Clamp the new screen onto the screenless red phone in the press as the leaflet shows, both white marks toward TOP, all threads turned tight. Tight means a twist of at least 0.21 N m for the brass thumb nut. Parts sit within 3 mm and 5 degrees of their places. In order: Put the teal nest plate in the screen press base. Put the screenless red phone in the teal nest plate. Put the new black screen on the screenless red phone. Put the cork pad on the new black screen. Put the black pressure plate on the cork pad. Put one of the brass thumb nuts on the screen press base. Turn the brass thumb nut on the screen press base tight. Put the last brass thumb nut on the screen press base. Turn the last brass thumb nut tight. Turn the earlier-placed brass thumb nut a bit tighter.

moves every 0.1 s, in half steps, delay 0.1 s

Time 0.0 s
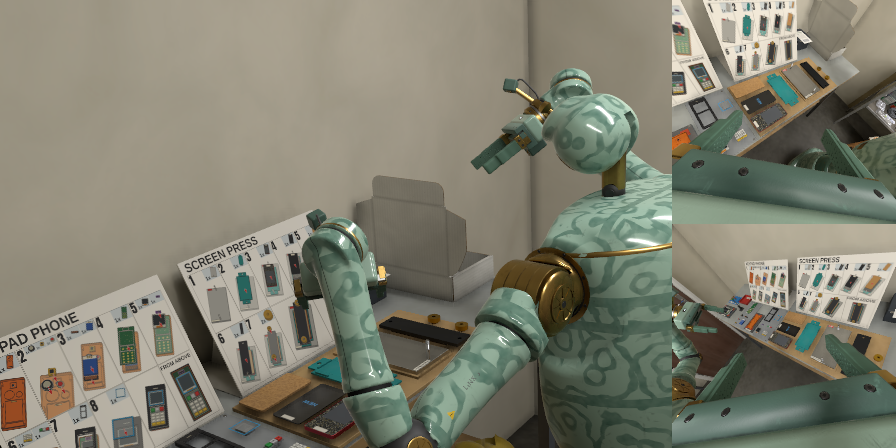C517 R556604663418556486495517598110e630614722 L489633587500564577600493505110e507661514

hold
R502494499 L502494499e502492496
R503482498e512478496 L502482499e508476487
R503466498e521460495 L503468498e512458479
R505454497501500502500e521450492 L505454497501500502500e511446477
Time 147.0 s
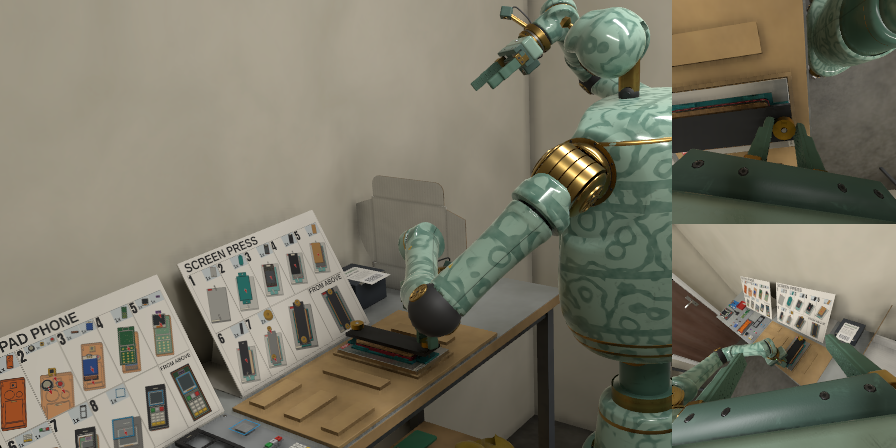C517 R567575723420556478486518597110e645583785 L528698676501600501549500413029e527648603

L500500500500582500500
L500500500501596502500e504504500
L500500500501600502500
L500500500500600500500
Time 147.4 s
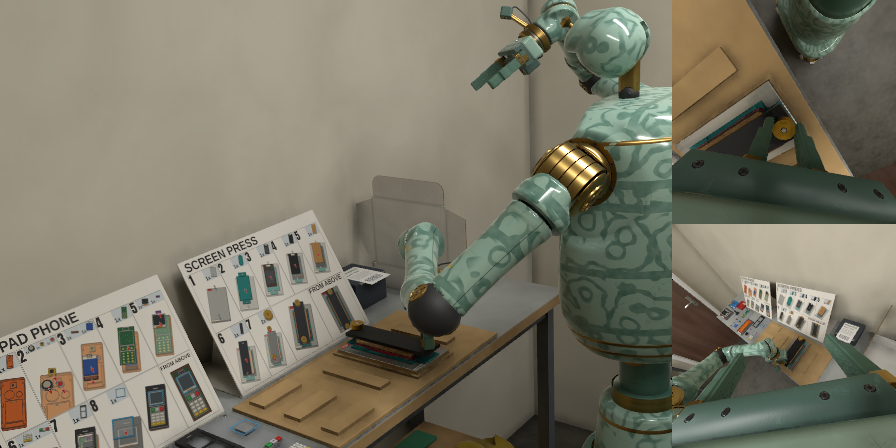C517 R567575723420556478486518597110e645583785 L528698676501600500498500400029e527648603

L500500500500600500500e504506500
L500500500502600499500
L500500500502598499500
L500500500501598502500e504506500
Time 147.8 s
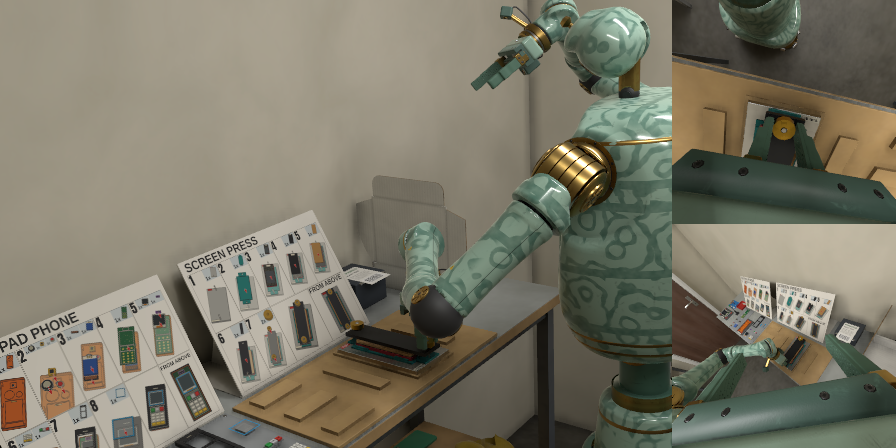C517 R567575723420556478486518597110e645583785 L528698676501600500429501430029e528649603

L500500500501600502500
L500500500500600500500
L500500500500600500500e504504500
L500500500501600502500
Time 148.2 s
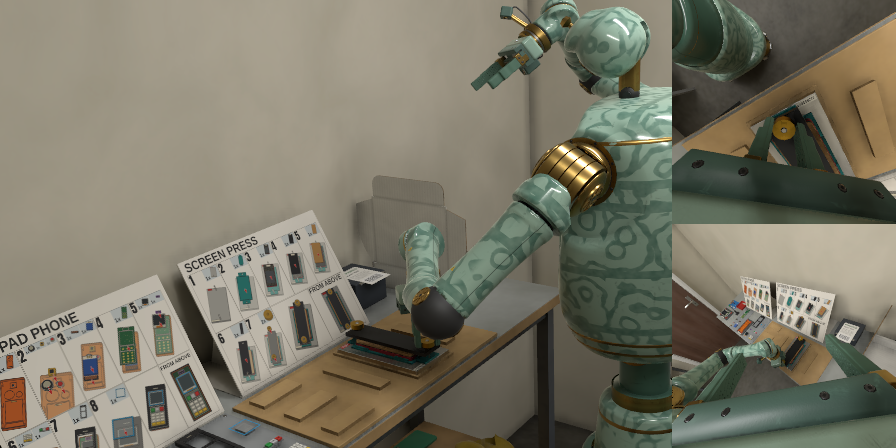C517 R567575723420556478486518597110e645583785 L528698676501600500400501497029e528650604

L500500500501594502500
L500500500500570500500
L500500500500546500500e504506500
L500500500500536500500
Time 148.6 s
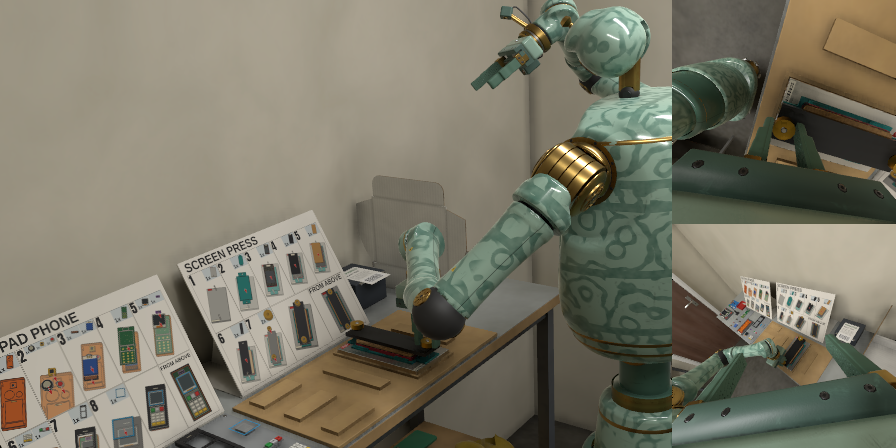C517 R567575723420556478486518597110e645583785 L528698676501600500420501559029e528650604

L500500500500534500500
L500500500500532500500
L500500500500536500500
L500500500502560499500
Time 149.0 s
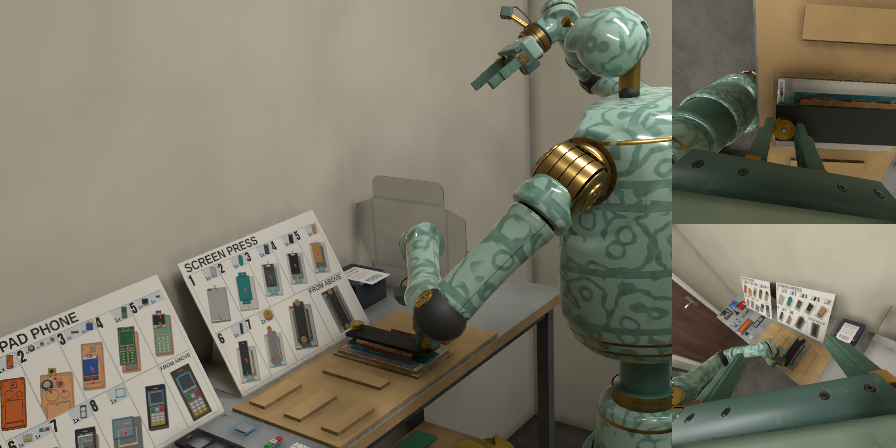C517 R567575723420556478486518597110e645583785 L528698676500600500438501579029e529651604

L500500500503586501500e505506497
L500500500501596502500
L500500500501598502500e506506499
L500500500501600502500
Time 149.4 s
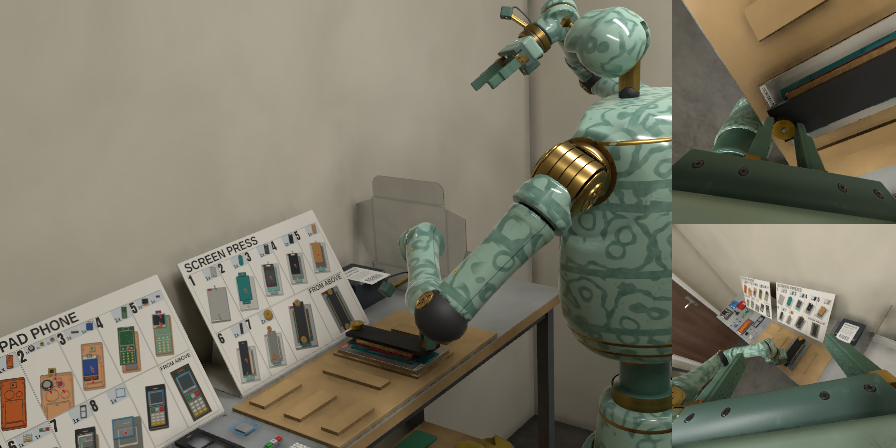C517 R567575723420556478486518597110e645583785 L528698676500600500491500600029e529651604

L500500500501596502500
L500500500502576499500e505506497
L500500500502554499500
L500500500500544500500
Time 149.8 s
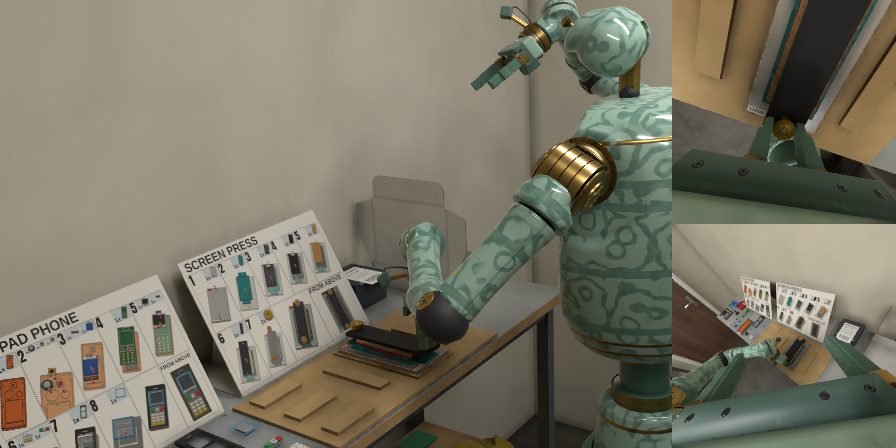C517 R567575723420556478486518597110e645583785 L528698676500600500556500583029e530652604

L500500500501544502500
L500500500501544502500
L500500500500542500500
L500500500500542500500e504504500
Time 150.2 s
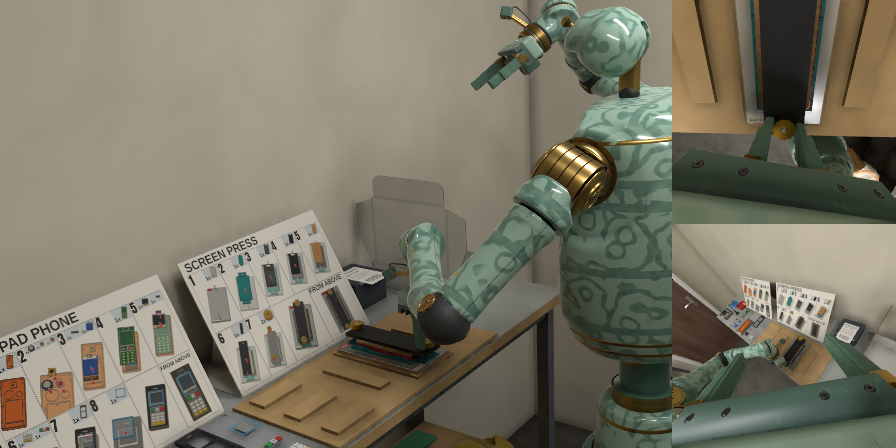C517 R567575723420556478486518597110e645583785 L528698676500600501580500559029e530652604

L500500500500544500500
L500500500500544500500
L500500500500542500500
L501500497500532500500
